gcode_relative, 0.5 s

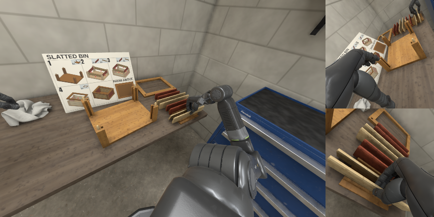R 230 -594 59, 1 -2 -100, 94 -34 2, 3, tips 15 34 124, 18 52 124, 4 52 123, -12 52 122, -28 53 109. L 577 22 213, 1 -35 -94, -2 94 -35, 96, tips 15 12 123, 21 -106 124, 4 -106 125, -13 -107 122, -28 -104 102. Base. Head -54 36. Camera 121 -72 478, 38 -66 -65, -80 -58 13

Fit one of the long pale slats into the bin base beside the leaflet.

T1 G91 G1 X0.5 Y-0.4 Z37.6 A0.0 B0.0 C0.0 S0.0
T1 M100 (thumb) -0.3 -0.9 0.8
T1 M100 (index) -0.3 -1.0 -0.7
T1 M100 (middle) 0.6 -1.2 -1.2
T2 G91 G1 X1.0 Y-0.8 Z-0.6
